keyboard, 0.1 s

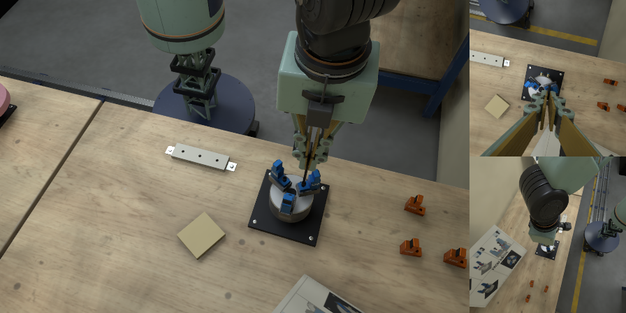R 100 573 352, 0 100 0, 97 0 -25, 4. Camera 778, -5 85 53, 100 6 0

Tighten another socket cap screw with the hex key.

> f3 x4
